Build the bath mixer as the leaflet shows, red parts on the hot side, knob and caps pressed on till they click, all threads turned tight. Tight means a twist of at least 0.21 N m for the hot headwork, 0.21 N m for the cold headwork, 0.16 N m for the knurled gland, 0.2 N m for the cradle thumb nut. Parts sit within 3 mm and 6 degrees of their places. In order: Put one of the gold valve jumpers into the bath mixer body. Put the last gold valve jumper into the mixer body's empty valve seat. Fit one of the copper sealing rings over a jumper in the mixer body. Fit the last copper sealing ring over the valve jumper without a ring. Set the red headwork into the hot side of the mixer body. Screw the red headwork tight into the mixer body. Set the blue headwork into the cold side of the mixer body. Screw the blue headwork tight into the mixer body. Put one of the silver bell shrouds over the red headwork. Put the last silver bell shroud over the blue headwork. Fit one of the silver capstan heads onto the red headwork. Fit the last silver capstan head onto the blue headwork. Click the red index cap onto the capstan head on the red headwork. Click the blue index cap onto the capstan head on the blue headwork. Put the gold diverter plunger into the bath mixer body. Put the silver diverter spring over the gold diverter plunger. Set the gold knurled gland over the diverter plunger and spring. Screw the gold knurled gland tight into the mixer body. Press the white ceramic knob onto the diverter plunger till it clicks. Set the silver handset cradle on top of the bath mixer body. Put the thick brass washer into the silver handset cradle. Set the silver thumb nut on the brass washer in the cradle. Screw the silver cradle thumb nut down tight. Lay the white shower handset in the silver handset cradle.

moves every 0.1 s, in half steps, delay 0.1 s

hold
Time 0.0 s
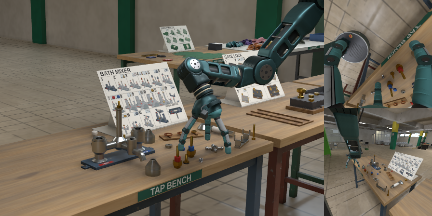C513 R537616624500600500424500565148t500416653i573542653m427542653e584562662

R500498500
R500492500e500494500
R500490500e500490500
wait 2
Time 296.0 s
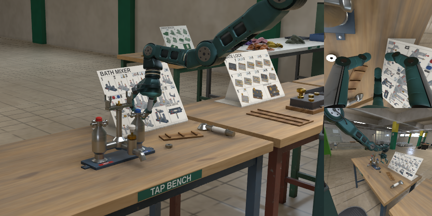C513 R484616724473592527473466590038t500473653i524514653m476514653e545550682

R535526492484536497500
R535526490483534495500
R537528485483534495500
R539530484483536493500
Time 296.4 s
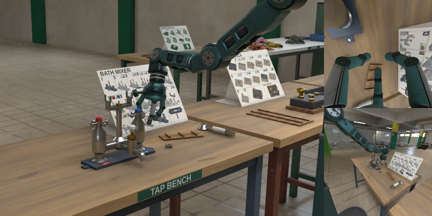C513 R491621722482596522497477597038t500473653i524514653m476514653e549554683

R540534480481534494500
R541536477480534492500
R547540471480532490500
R551544465480530490500
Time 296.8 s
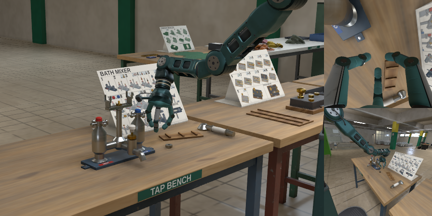C513 R500629717492599512521490597038t500473653i524514653m476514653e554558682

R549546466482526491500
R544544470486520490500
R527526480492512494500
R510510492
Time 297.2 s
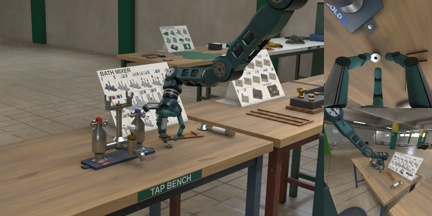C513 R510638710500600501537499593038t500473653i524514653m476514653e560563679

hold
hold
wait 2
R497508499
R496518499
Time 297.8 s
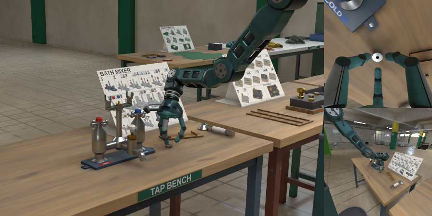C513 R511638710500600500538500592038t500473653i524514653m476514653e561564679

R496524499
R497522499
R500514500
hold
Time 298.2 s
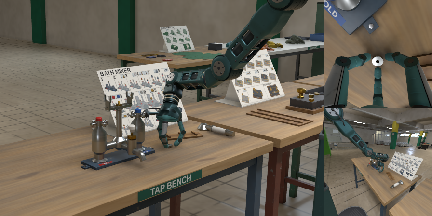C513 R510643709500600500538500592038t500473653i524514653m476514653e559562680

hold
hold
Rt500505500i495497500m505497500
hold
Rt500505500
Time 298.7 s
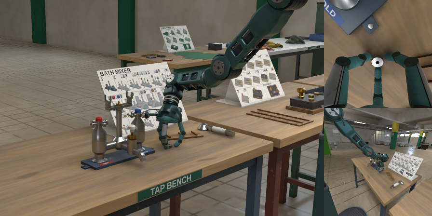C513 R510643710500600500538500592037t500473653i523513653m477513653e559562681

Rt500505500i495497500m505497500
Rt500505500i495497500m505497500
Rt500505500i495497500m505497500
Rt500500499i497499500m501500500
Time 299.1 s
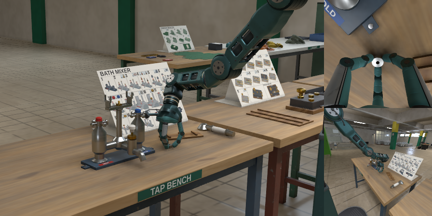C513 R510643710500600500538500592024t500480653i517510653m482510653e559562681

Rt500504498i495497497m506497497
Rt500508497i491495495m510494495
Rt500510496i488493493m513492493
Ri489494494
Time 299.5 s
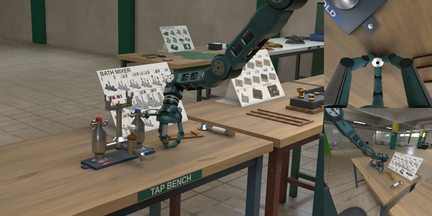C513 R510643710500600500538500592022t500480653i516509653m483510653e559562681

hold
hold
R498474501500502500500
R496446499500506500500
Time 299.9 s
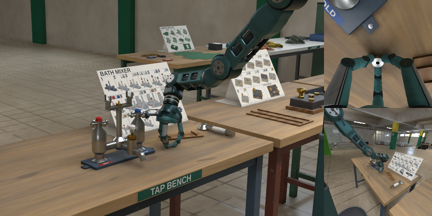C513 R510643710500600500538500592021t500481652i515509652m483510653e559562681

R487420492496514501500
R479406482492522503500
R471398478493526505500
R468398475497528503500
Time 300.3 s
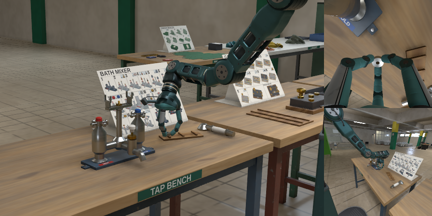C513 R508628708498600498547503588021t500481652i515509652m483510653e562566677

R464400475498532501500
R461402473498534501500
R460406472500536500500
R460412470501536497500
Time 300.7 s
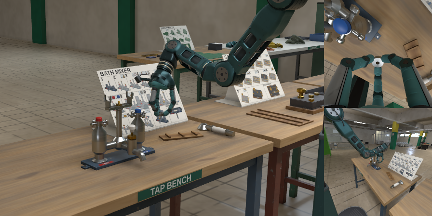C513 R500607703496600497565505576021t500481652i515509652m483510653e561566674

R455418467501538497500
R450424467502538499500
R449432463502538499500
R443438459502538499500
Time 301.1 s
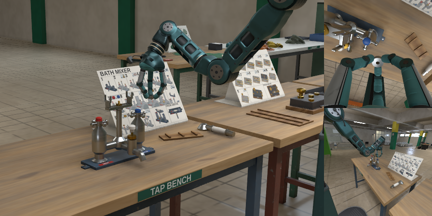C513 R491589696497600499583503556021t500481652i515509652m483510653e554564672

R433450449503534497500
R422464441503530497500
R419496439501520497500
R426528446497512499500
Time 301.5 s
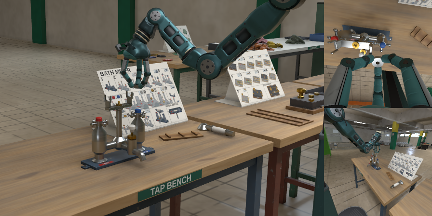C513 R477579686499600502594500533021t500481652i515509652m483510653e543558666

R445548464497510499500
R468550482498510501500
R487532494
Ri490495495m512492493
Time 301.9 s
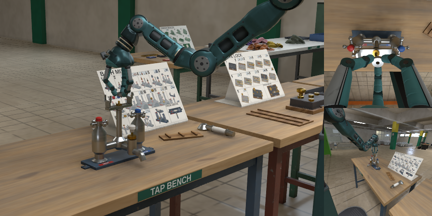C513 R465586678501600500597499525021t500481652i515509652m483510653e538555661

hold
hold
R500502500
hold
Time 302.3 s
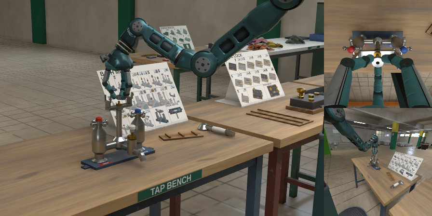C513 R465588677500600500597500524021t500481652i515509652m483510653e539556661

hold
R497500503
R497502503i490495495m512492493
R497506503i490495495m512492493
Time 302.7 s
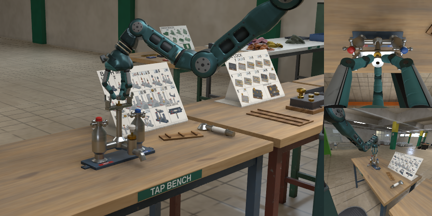C513 R464588678500600500597500524021t500481652i515509652m483510653e539556661

R500510500i490495495m512492493
R500510500i490495495m512492494
R500506500i490495495m512492494
Ri490495495m512492494
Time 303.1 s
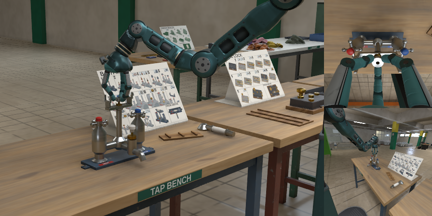C513 R464590678500600500597500524021t500481652i515509652m484510652e539556661

Ri490495495m512491494
R500500500i490495495m512491494
Ri490495495m512491493
R500502500i490495495m512491493
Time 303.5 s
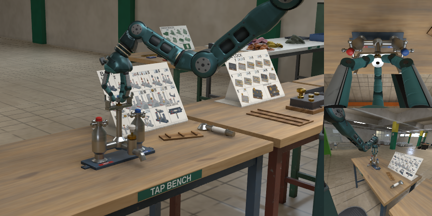C513 R464590678500600500597500524021t500481652i515509652m483510653e539556661

R500506500i490495495m512491493
R500508500i490495495m512491494
Ri490495495m512491494
Ri490495495m512491493
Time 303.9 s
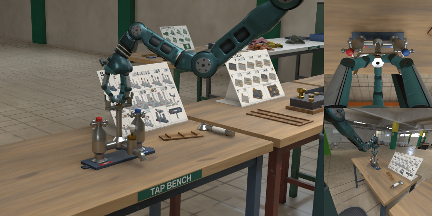C513 R464591678500600500597500524021t500481652i515509652m483510652e539556661

Ri490496495m512491493
Ri490496495m512491493
Rt500504498i495498498m506496497
Rt500499500i500500501m500500501
Ri501500500m499500500
R500502500t500498500i501501500m499501500
Rt500498500i502501499m498501499
Rt500497500i503501500m498501500
Rt500492500i508505500m493504500
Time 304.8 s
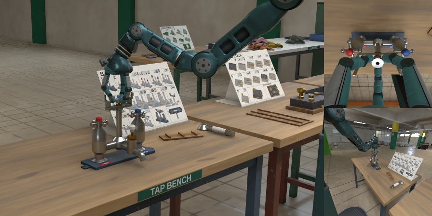C513 R464592678500600500597500524026t500478652i517510652m481511653e539557661

Rt500487500i514508500m489506500
Rt500483500i517510500m485508500
Rt500487500m488507500
hold
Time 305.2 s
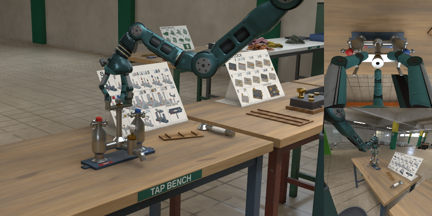C513 R464591678500600500597500524055t500464653i531518652m470517653e539557661

hold
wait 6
R498500501
R497500503
R496500506
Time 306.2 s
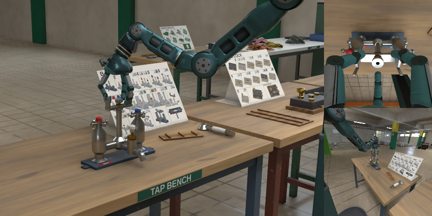C513 R464591678500600500597500524066t500459653i536521652m464521653e539556661

R496502506
R496502506
R495500504
R495500504
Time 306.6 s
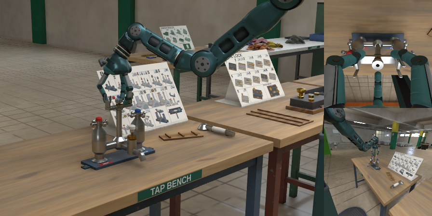C513 R463592679500600500597500524066t500459653i536521652m464521653e539556661

R495502504
R507500521
R524500551
R511500549
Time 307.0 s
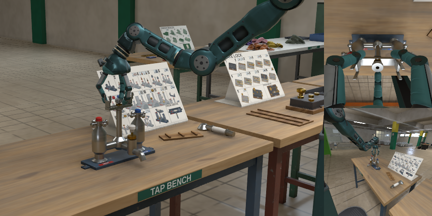C513 R463592681500600500597500524066t500459653i536521652m464521653e538555662

R465500514
R436500468
R440500432
R470498432
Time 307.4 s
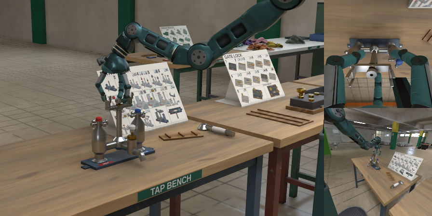C513 R460592686501600500597499525072t500459653i536521652m457525653e535550665

R528504477m508495499
R563504529500502500500m503499499
R562498569m501500500
R523496564
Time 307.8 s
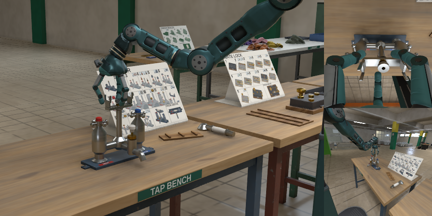C513 R461592679500600501597500524066t500459653i536521652m465520652e538555662

R464500519
R429502466
R434502428
R469498430
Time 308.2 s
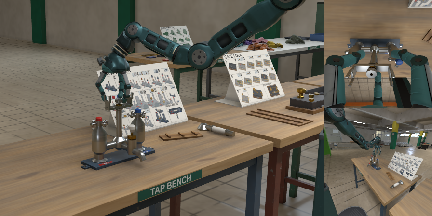C513 R460592686502600500597499524072t500459652i536521652m458524653e535550665

R531502479m508495499
R565502534m502499499
R563500571
R522498562
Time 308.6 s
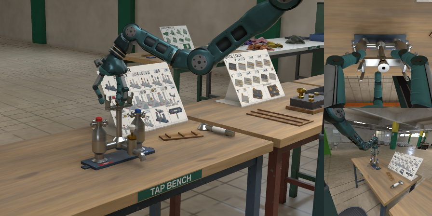C513 R461592679500600501597500524066t500459652i536521652m465520652e538555662

R461500516
R428502464
R436502427
R470498432
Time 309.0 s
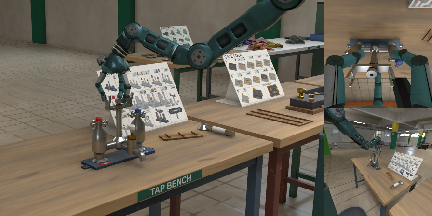C513 R460592686502600500597498524072t500459652i536521652m457525652e535550665

R531502481m508496500
R567502534m502499500
R563498571
R519498561
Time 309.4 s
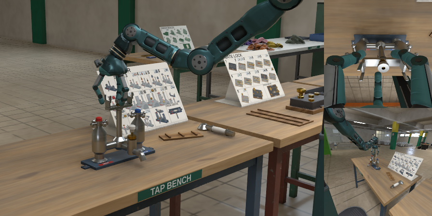C513 R461592679500600501597500524066t500459653i536521652m465520652e538555662

R461502516
R430502465
R437502429
R470498432m508496500
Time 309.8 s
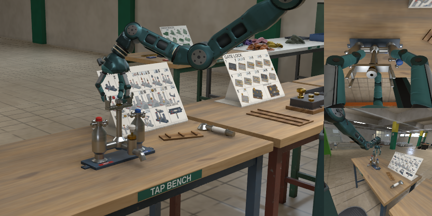C513 R460592686502600500597499524072t500459652i536521652m457525653e535550665

R531502481m508495500
R567502534m503499500
R563498571
R519498561m499500500
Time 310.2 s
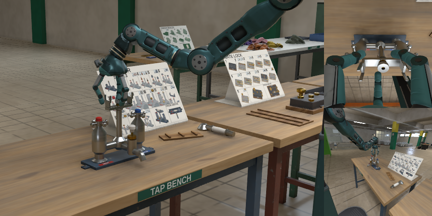C513 R461592679500600501597500524066t500459653i536521652m465520653e538555662

R461500516
R430502465
R437502429
R469498430
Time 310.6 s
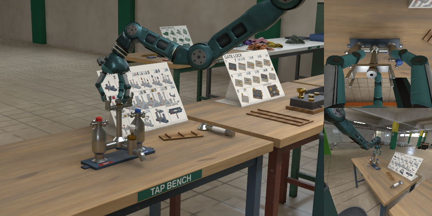C513 R460592686502600500597498524072t500459652i536521652m457525653e535550665

R531502481m508495499
R566502532m503499500
R563498571
R522498562
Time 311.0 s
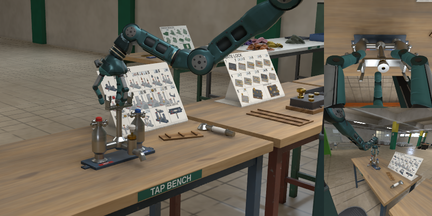C513 R461593679500600501597500524066t500459652i536521652m465520652e538555662

R462500518
R430502465
R436502427
R469498430m507496499
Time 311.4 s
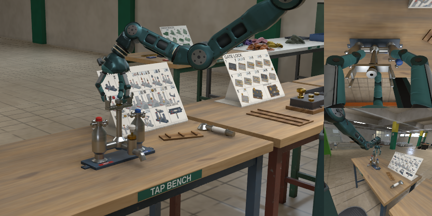C513 R460592686502600500597498524072t500459652i536521652m458525653e535550665

R531502481m508496499
R565502534m502499500
R563498571
R519498561
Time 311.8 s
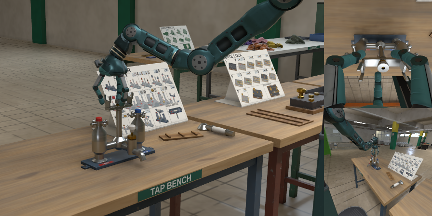C513 R461593679500600501597500524066t500459653i536521652m465520652e538555662

R461502516
R430502465
R439502428
R469498430
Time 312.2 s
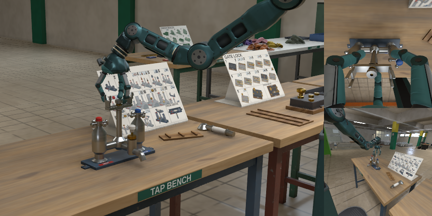C513 R460593686502600500597498524072t500459652i536521652m457525653e535550665

R531502481m508496499
R565502534m502499499
R563498571
R519498561
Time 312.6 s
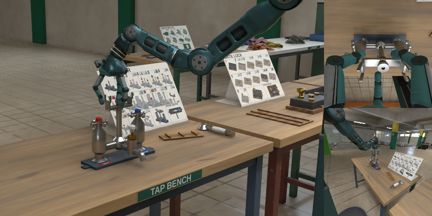C513 R461593679500600501597500524066t500459652i536521652m465520653e538555662

R462500518
R430502465
R439502428
R469498430
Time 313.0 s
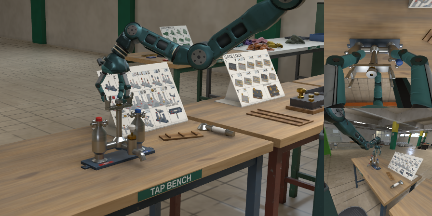C513 R460593686502600500597498524072t500459652i536521652m457525653e535550665

R531502479m508496500
R558502514m502499500
R540498518
hold
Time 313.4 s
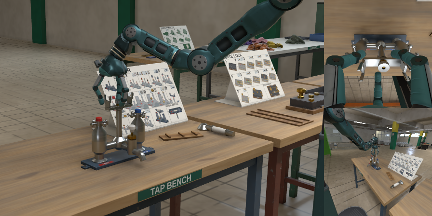C513 R461593678500600501597500524066t500459652i536521652m465520652e538555661

R502500499
hold
hold
R496502501
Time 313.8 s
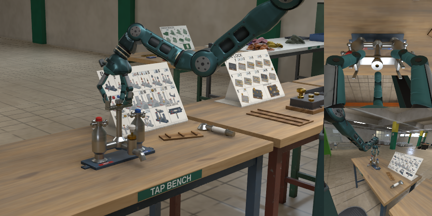C513 R463592679500600500597500524067t500459652i536521652m464521652e539556661

R498500511
R513500538
R522500556
R486500532
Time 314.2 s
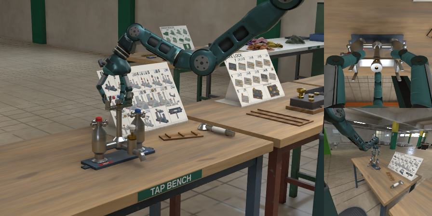C513 R463593682500600500597500524067t500459652i536521652m464521652e539555663

R444500490
R435500447
R451498426
R500500458m511494499
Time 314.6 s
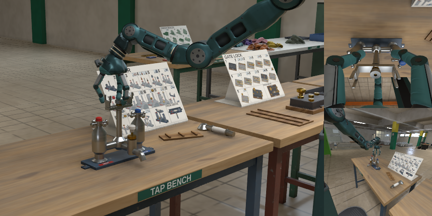C513 R458593683501600499597499525073t500459652i536521652m455526653e534549664

R553502505m504498500
R568502555m501499500
R547498573
R492498543
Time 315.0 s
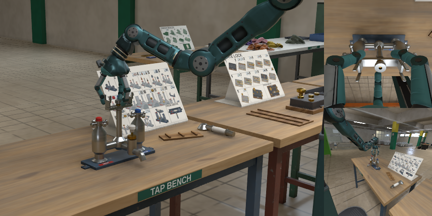C513 R463593681500600501597500524066t500459652i536521652m465520652e539555662

R442502491
R429502442
R449500420
R499500456m510494499
